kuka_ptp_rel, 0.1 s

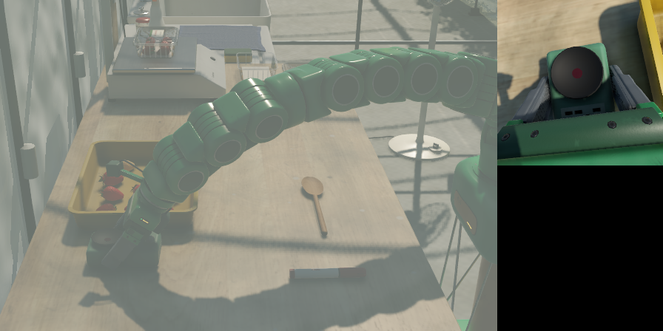R joints -42 24 11 7 153 -16 32, 940 350 22, 59 -2 -81, -1 -100 2, 79. Camera 756 1490 745, -5 -90 -44, -100 5 1

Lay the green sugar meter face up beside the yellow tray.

GRIP(92.4)
